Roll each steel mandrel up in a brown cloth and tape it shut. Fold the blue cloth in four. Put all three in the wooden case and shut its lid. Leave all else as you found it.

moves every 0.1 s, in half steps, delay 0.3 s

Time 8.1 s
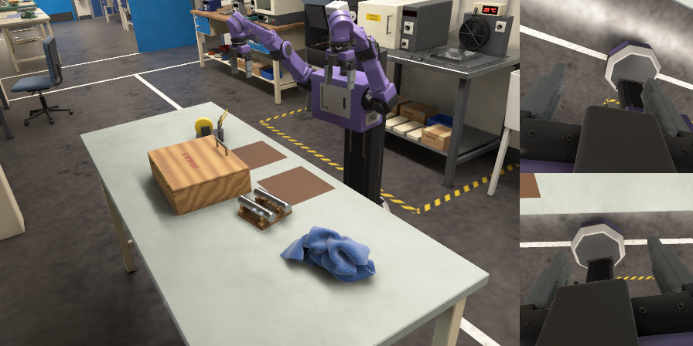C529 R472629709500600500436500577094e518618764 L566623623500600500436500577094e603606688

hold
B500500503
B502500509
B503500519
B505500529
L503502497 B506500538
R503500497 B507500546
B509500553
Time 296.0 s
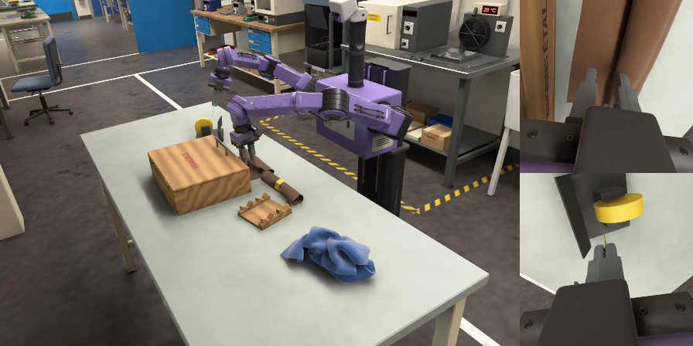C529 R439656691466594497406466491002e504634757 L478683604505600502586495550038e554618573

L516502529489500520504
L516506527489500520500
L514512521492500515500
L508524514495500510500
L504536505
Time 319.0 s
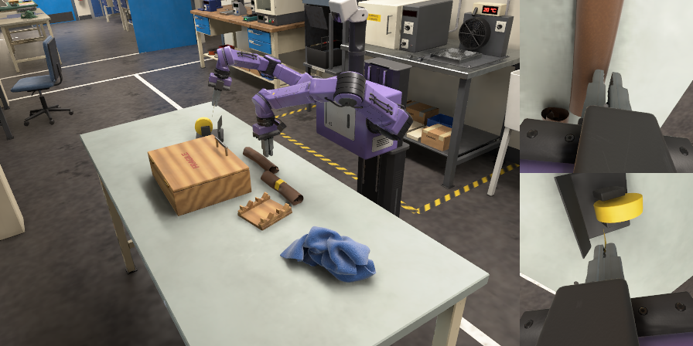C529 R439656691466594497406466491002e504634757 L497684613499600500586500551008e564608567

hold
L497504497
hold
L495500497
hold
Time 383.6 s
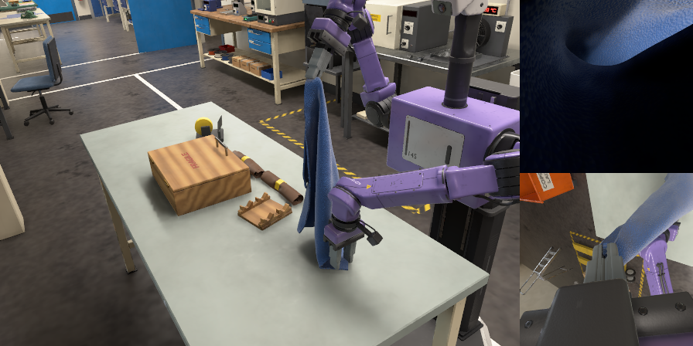C529 R528576495455580460564560548004e574565591 L542691462496600507586500551032e617609426

hold
L500502500
L500504500
L500506500
L500508500
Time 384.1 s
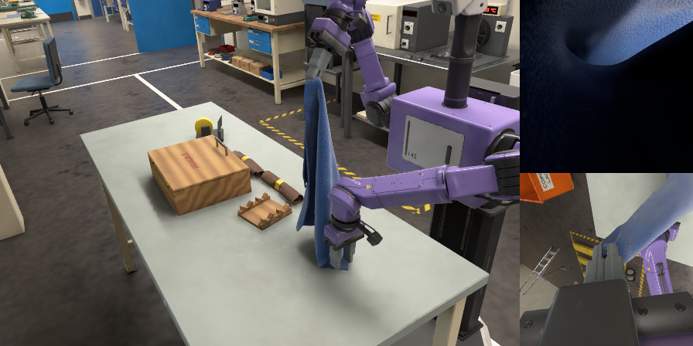C529 R528576495455580460564560548004e574565591 L542691462496600507586500551033e617609426

L500508500
L500510500
L500508500
L500506500
hold
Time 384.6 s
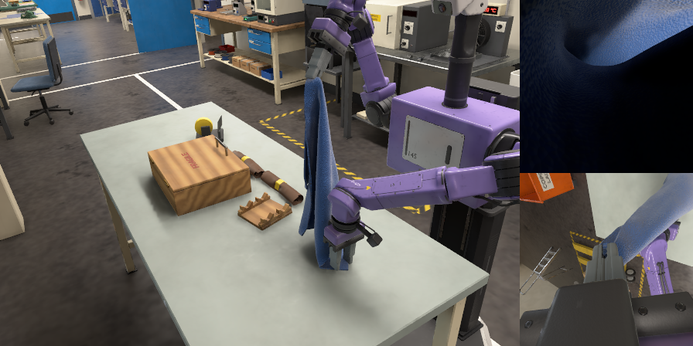C529 R528576495455580460564560548004e574564591 L542692462496600507586500551033e617609426

L500506500500500500495
hold
hold
hold
L500506500500500500495
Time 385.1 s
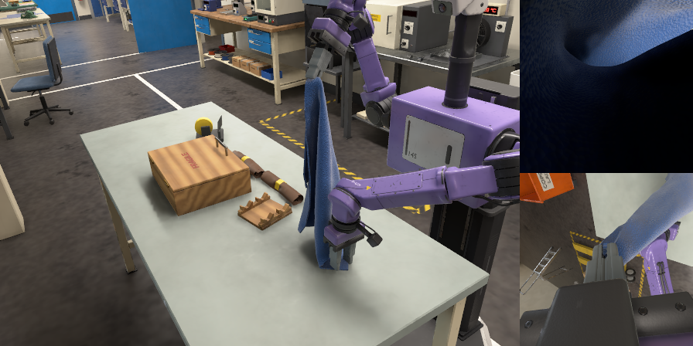C529 R528576495455580460564560548004e574565591 L542692462496600507586500551028e617609427

hold
L500506500499500498495
hold
L500504500502500499495
L500506500
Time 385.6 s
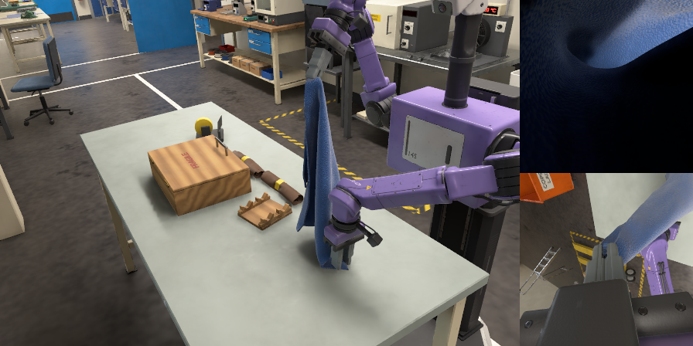C529 R528576495455580460564560548004e574565591 L542692462495600507586501551018e617609427

L502506499502500499496
hold
L500506500499500498497
hold
L500508500
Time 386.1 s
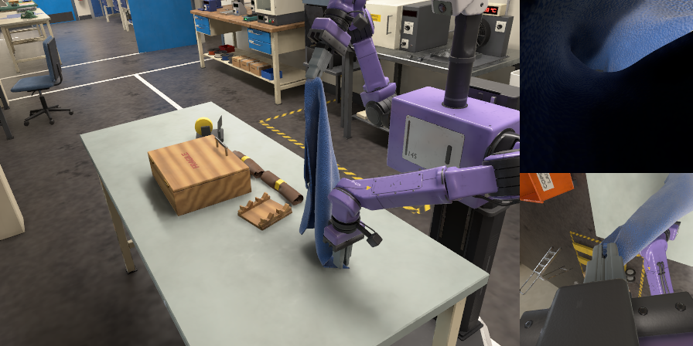C529 R528576495455580460564560548004e574565591 L542692462496600507586500551010e617609427

L500506500500500500500
hold
hold
L500508500
hold
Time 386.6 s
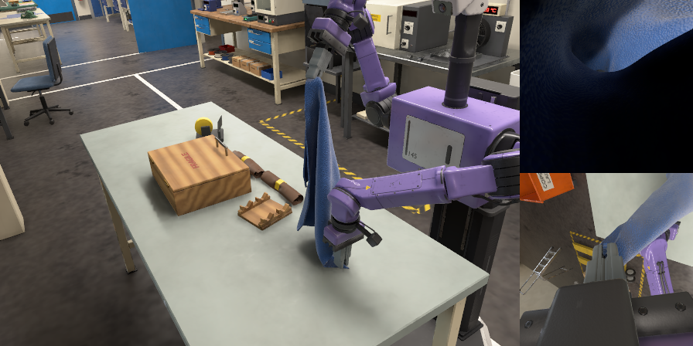C529 R528576495455580460564560548004e574565591 L542692462496600507586500551006e617609427

L500506500
hold
hold
hold
L500508500
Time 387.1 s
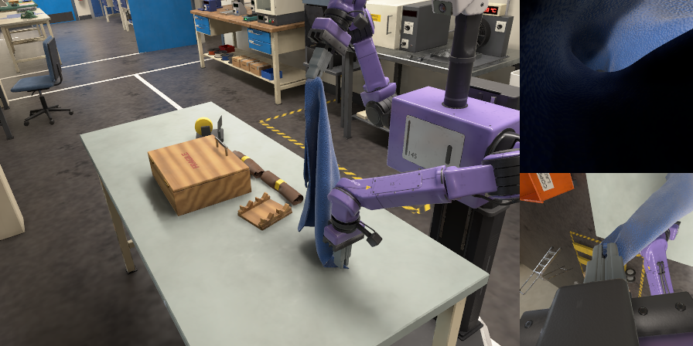C529 R528576495455580460564560548004e574565591 L542692462496600507586500551006e617609427

hold
L500506500
hold
hold
L500508500
hold
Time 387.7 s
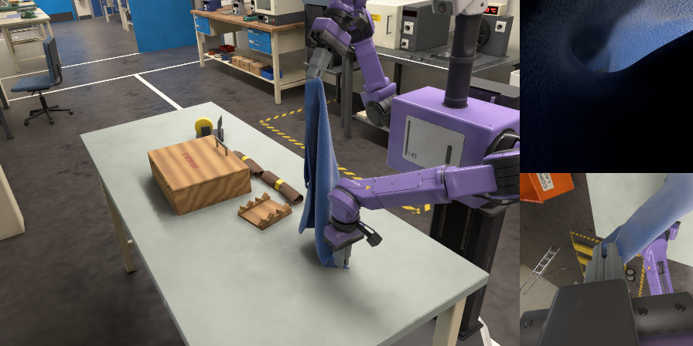C529 R528576495455580460564560548004e574565591 L542692462496600507586500551006e617609427

L500506500
hold
hold
L500508500
hold
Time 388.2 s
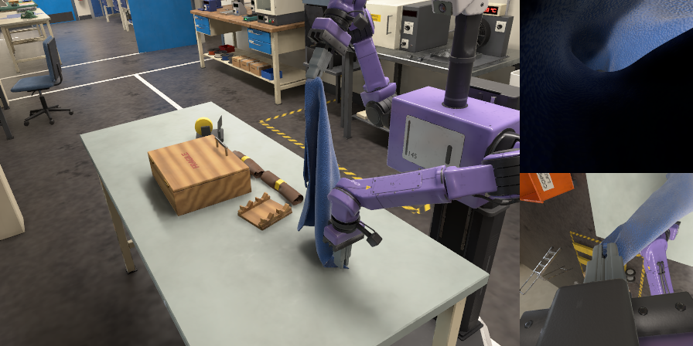C529 R528576495455580460564560548004e574565591 L542692462496600507586500551006e617609427

hold
L500506500
hold
hold
L500508500
hold
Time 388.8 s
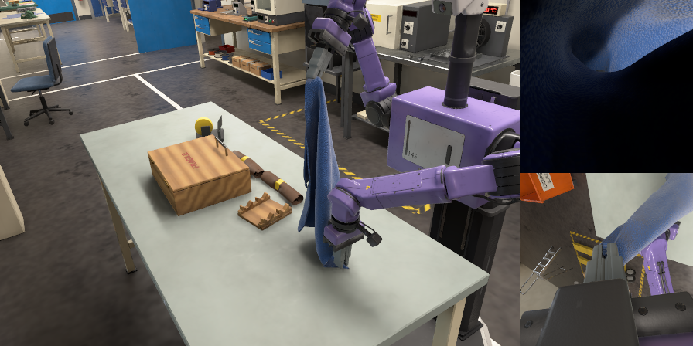C529 R528576495455580460564560548004e574565591 L542692462496600507586500551006e617609427

hold
L500506500
hold
hold
L500508500
hold
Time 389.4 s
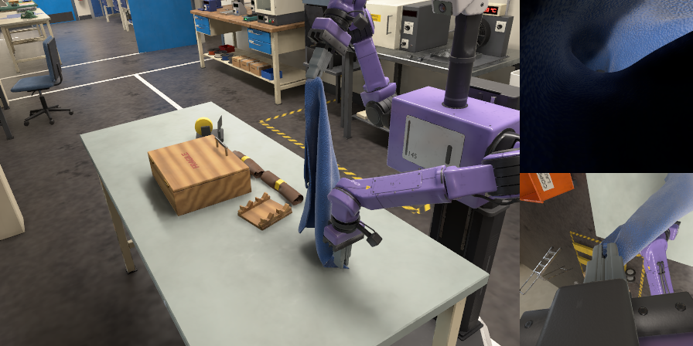C529 R528576495455580460564560548004e574565591 L542692462496600507586500551006e617609427

hold
L500506500
hold
hold
L500508500
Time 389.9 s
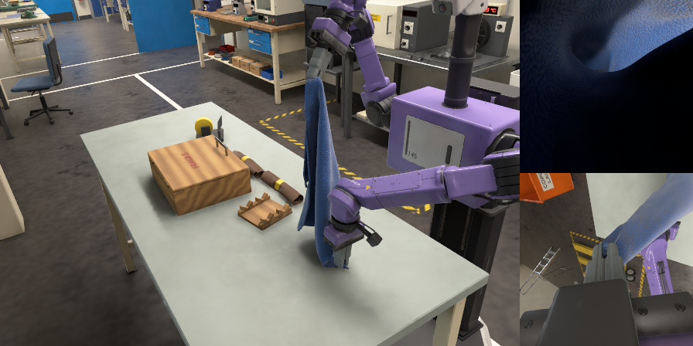C529 R528576495455580460564560548004e574565591 L542692462496600507586500551006e617609427

hold
hold
L500506500
hold
L500508500
hold
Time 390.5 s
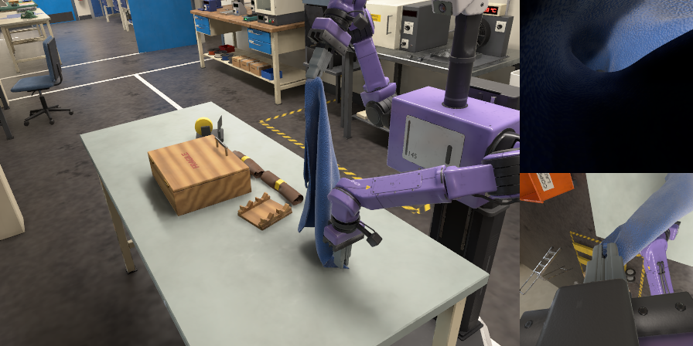C529 R528576495455580460564560548004e574565591 L542692462496600507586500551006e617609427

hold
L500506500
hold
hold
L500508500
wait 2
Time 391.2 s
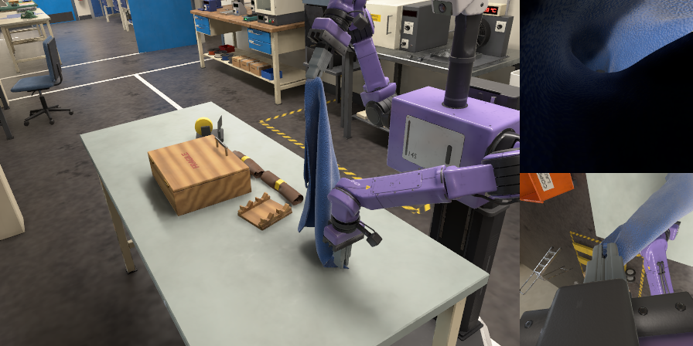C529 R528576495455580460564560548004e574565591 L542692462496600507586500551006e617609427

L500506500
hold
L500508500
hold
hold
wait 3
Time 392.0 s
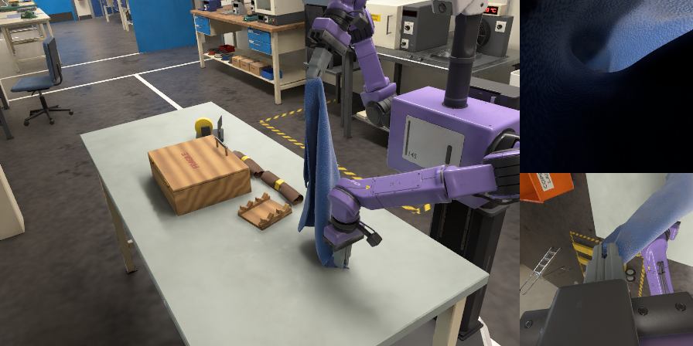C529 R528576495455580460564560548004e574565591 L542692462496600507586500551006e617609427

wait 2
L500506500
L500504500
hold
L502504499
R494500502500498500500 L502500493501500502500
R491500507502496501500 L504496486501500504500
R486500510502494501500 L506490477
R485500513502494501500 L509486473501500504500
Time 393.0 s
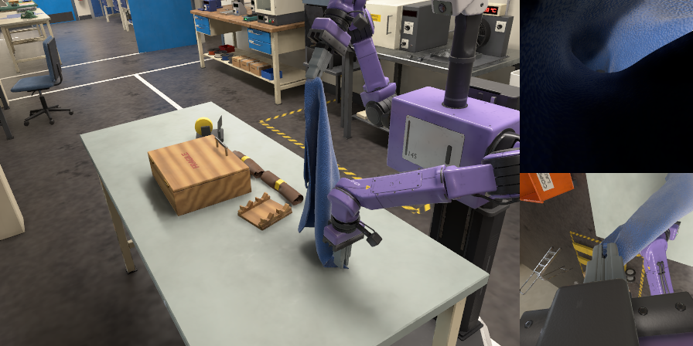C529 R528576495455580460564560548004e574565591 L542692462496600507586500551006e617609427

R481500514504492501500 L512480468502500506500
R476502517504492501500 L512474463502500506500
R471502521507490502500 L514468454500500508500
R468506526507488502500e473512514 L516462448500500508500
R462508527509486502500e459518518 L518452441501500510500
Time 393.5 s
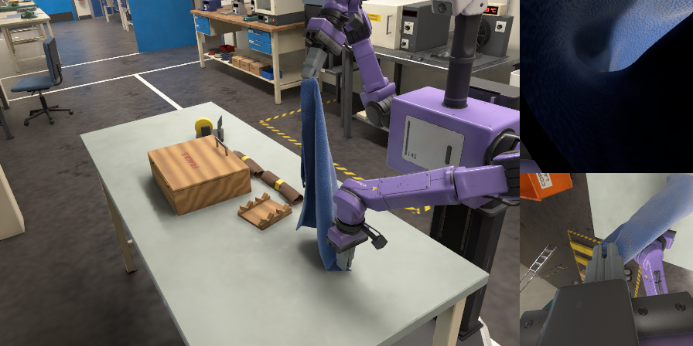C529 R525576498457581460562559552004e571566593 L544689457492599508586502551006e623607423

R459514530509484502500e451524518 L521444434501498510500e564496469
R453518532509482504500e454526519 L521434427501498512500
R449524533511480503500e457528518 L521426421501498512500
R447528532511478503500 L521414419500498515500
R449532531511476503500 L522406417501498516500
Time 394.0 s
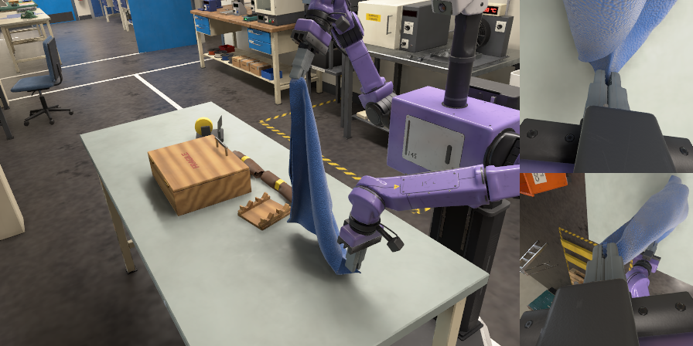C529 R517578503459582461555557561004e563570597 L547679445485599508585508552005e636606417

R448540527511476503500 L521396419501496516500
R449546525513476502500 L517390422501496516500
R452550520513476502500 L514386425501496516500e546496495
R454552515511476503500 L511386430501498516500
R460554507509476502500 L508386440502496514500
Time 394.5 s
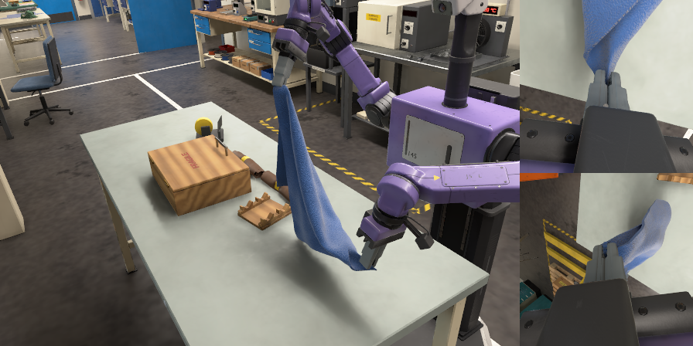C529 R505585510464585461543552574004e555575600 L552660427474596509583518553005e651604413

R464554504509476502500 L504388447502496514500
R469550501509478502500 L502394456502496514500
R474548497509480502500e472526498 L500402463499498513500
R479542493507482502500 L499412469499498511500
R483538492505484503500 L497420474499498511500
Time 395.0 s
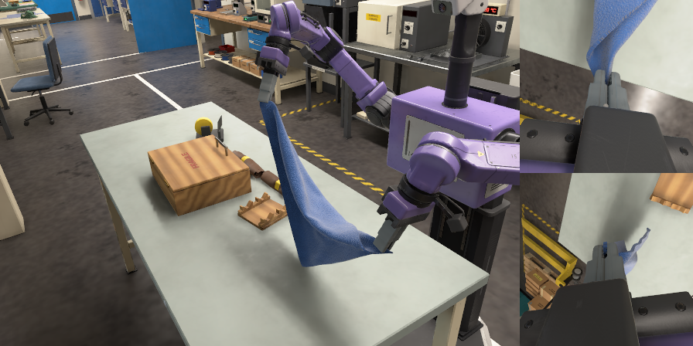C529 R496596512470587462528546584004e549581601 L554635414462592509579526556005e656601414

R485534492505486503500 L496432480500496508500
R488530493504488501500 L496442485500498508500
R491524492502490501500 L497452488500498506500
R494520493502492501500 L497460490502498506500
R496516493502494501500 L498468492e492498502
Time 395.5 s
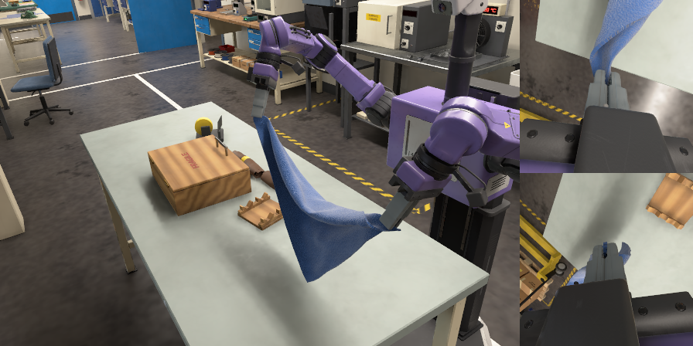C529 R492605510473589463517543589004e545585600 L553618407455589508575532557005e655597416

R496512495502494501500 L498472494501498504500
L497482497
hold
R500500500
hold
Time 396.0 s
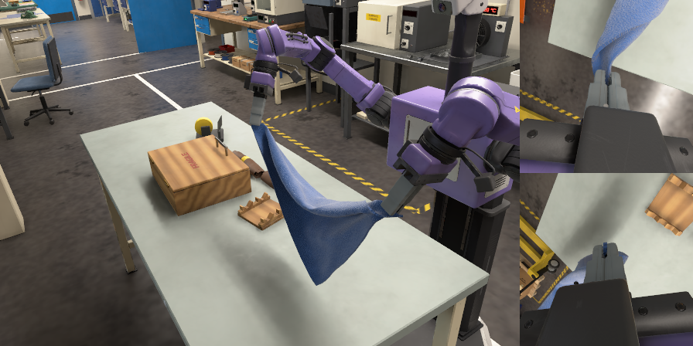C529 R491609509475589463512541590004e544586599 L553610406452587509573534558005e654596417

hold
hold
hold
hold
hold
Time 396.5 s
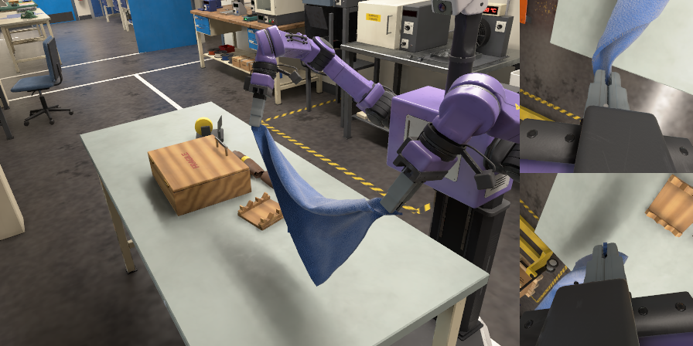C529 R491609509475589463511541591004e544586599 L552609406452587509573535559005e654596417

hold
hold
hold
hold
hold
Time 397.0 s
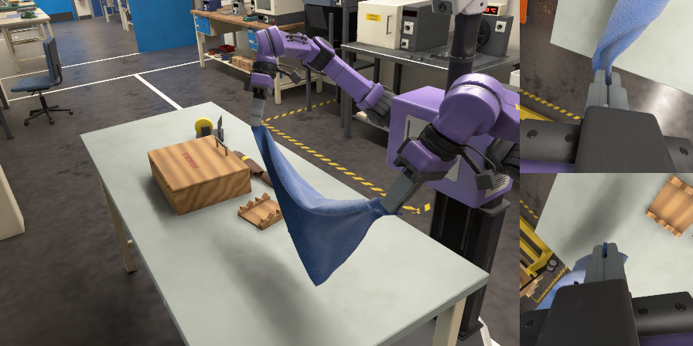C529 R491609509475589463511541591004e544586599 L552609406452587508573535559005e654596417

hold
hold
hold
hold
R505506503 L505506503
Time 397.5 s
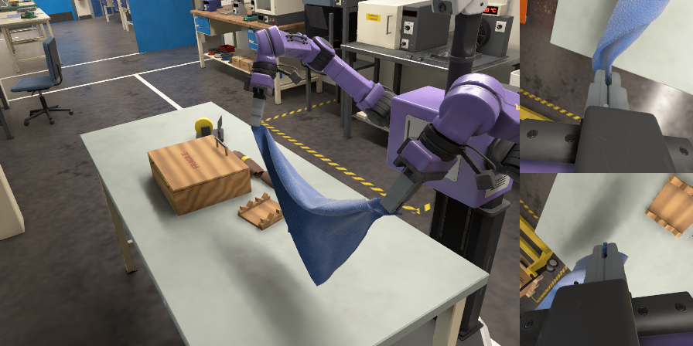C529 R491609509475589463511541591004e544586599 L552609405452587509573535559005e654596417

R507512504501498498500 L510514505499502498500
R510516507 L515520508499502496500
R513518509503496497500 L517522510501502496500
R515520508503496497500 L518524512501502496500
R517522510503496497500 L520528513500502494500
